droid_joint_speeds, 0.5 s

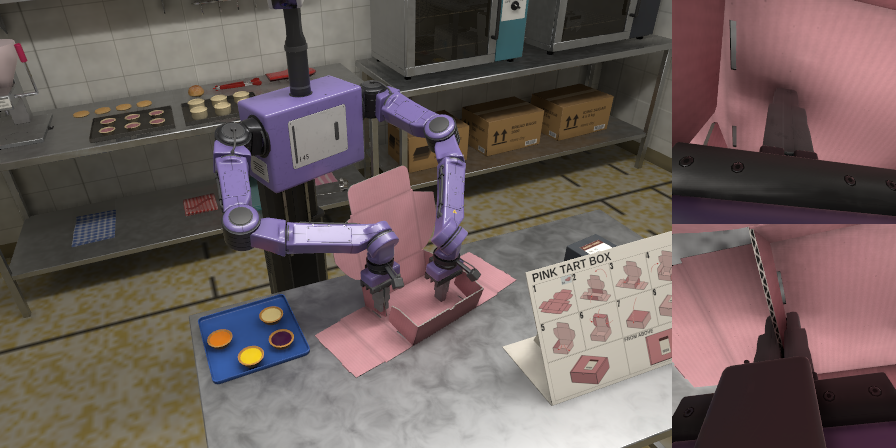R joints 66 30 96 87 -79 -100 -92, 517 -103 894, 0 0 -100, 1 100 0, 7. L joints 85 10 61 58 -51 -78 -114, 560 75 856, -10 0 -99, -2 -100 0, 0. Torso joints 839. Base. Camera 1356 -783 1838, -70 47 -54, 59 81 -7

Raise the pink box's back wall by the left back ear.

[-0.02, -0.05, -0.01, -0.11, -0.04, 0.06, -0.08, 0.94, 0.00, 0.00, 0.00, 0.00, 0.00, 0.00, 0.00, 1.00, 0.000, 0.000, 0.000, 0.000]
